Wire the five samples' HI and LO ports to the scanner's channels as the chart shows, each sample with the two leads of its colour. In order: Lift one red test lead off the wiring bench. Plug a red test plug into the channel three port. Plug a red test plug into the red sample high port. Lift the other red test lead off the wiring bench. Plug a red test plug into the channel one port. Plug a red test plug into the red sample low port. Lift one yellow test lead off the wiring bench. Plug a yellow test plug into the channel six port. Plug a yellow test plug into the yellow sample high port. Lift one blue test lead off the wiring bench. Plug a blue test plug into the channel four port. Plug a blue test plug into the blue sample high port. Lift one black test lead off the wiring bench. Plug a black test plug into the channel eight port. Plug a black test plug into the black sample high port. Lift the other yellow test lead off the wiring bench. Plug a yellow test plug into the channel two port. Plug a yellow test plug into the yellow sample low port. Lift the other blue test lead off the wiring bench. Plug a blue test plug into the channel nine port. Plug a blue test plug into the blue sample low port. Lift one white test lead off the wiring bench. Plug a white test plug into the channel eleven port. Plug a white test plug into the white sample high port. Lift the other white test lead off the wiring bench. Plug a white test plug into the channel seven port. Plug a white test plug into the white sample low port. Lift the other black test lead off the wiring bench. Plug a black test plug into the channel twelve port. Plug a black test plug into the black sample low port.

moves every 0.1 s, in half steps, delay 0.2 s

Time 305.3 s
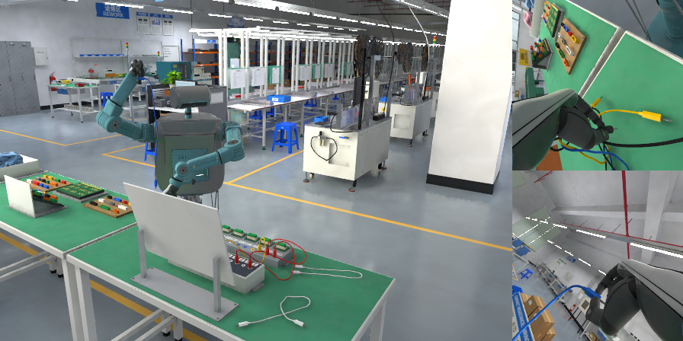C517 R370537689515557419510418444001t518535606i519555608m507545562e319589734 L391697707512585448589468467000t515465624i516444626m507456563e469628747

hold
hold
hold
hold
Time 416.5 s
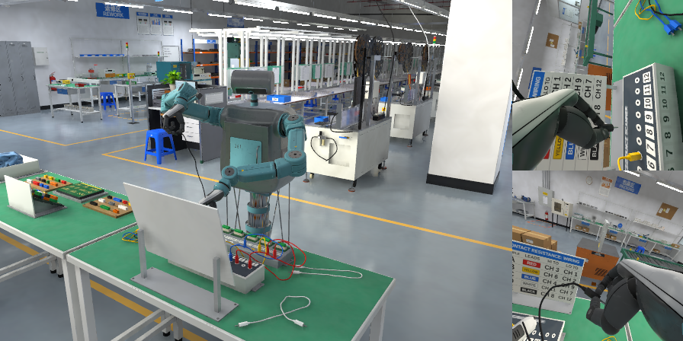C517 R413593655524590463422495438000t518535607i519556608m506545563e390572753 L448674615511582444594510533000t516463624i516443625m506455562e537620660

R485566472512502469500 L501536494
R489550478512502471500
R494530487509502475500 L502502500
R495516493506500481500
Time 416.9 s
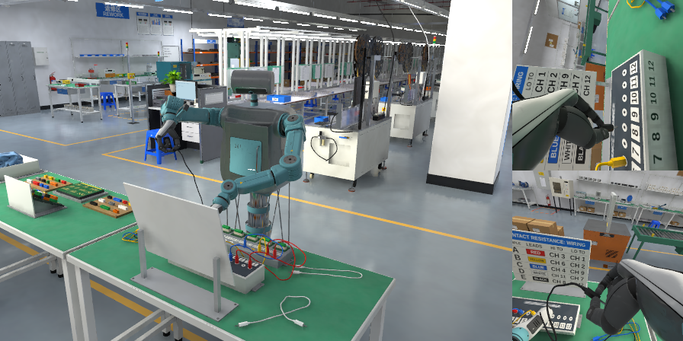C517 R411608649544585471423519439000t518535607i519556608m506545563e392582748 L447685611510582444594510533000t516463624i516443625m506455562e533626663

R498506498503500490500
R500500500 L500500500
Lt504476490
hold
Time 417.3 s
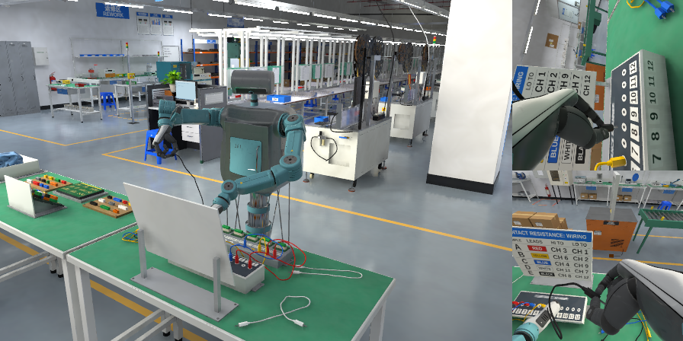C517 R410612648554580475426531440000t518535607i519556608m506545563e394585745 L448685611510582443594511532000t516463624i516443625m506455562e533626663

hold
L498510498500500496500
L497518496501500490500
L496516498
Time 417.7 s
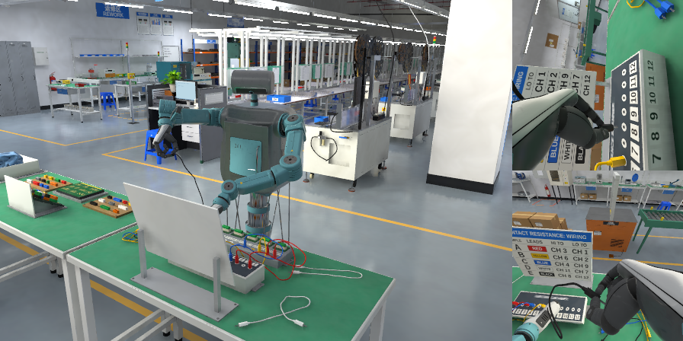C517 R410611648554581475426531440000t518535607i519556608m506545563e394585745 L448685611511582443594510533000t516463624i516443625m506455562e533626663

L498508500
L500508500
L500508500
L500510500
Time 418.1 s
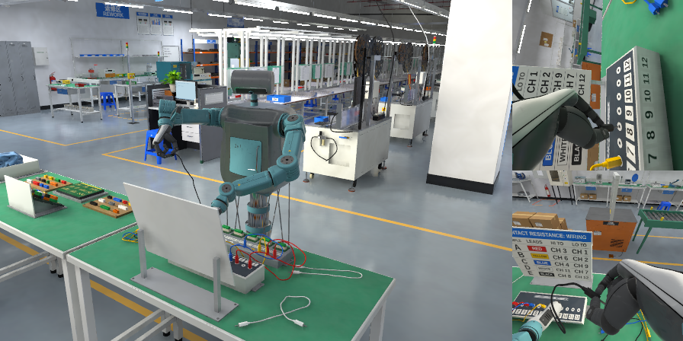C517 R410611648554581475426531440000t518535607i519556608m506545563e394585745 L447688611514582444594506533000t516463624i516443625m506455562e530627664

L500508500
L500506500
hold
L500504500
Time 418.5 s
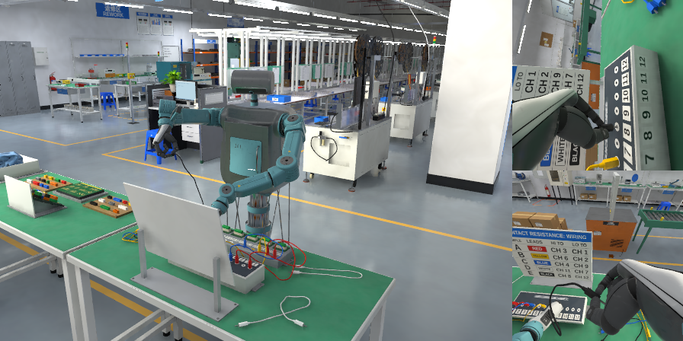C517 R410611648553581475426531440000t518535607i519556608m506545563e394585745 L447689611514582444594506533000t516463624i516443625m506455562e529627665

hold
hold
hold
L500510500t505470486i506530484
L500516500t505469485i506531483
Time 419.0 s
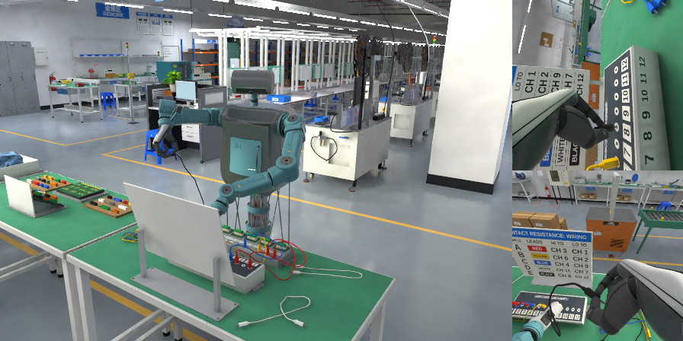C517 R410611648554581475426531440000t518535607i519556608m506545563e394585745 L447690611514582444594506533000t516463624i516443625m506455562e529628665

L504520502
L506522503
Rt501518489i504482487 L510526503
L512530503
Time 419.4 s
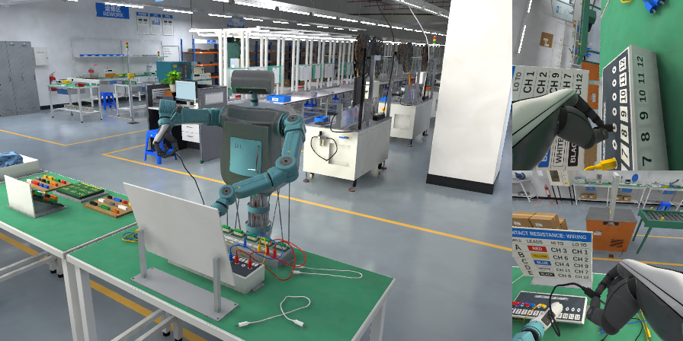C517 R410611648553581475426531440000t518535607i519556608m506545563e394585745 L447691611514581444594507532000t515463624i516443625m506455562e529628665

L512534503
L512532503
L513532506t505469485
L512530503
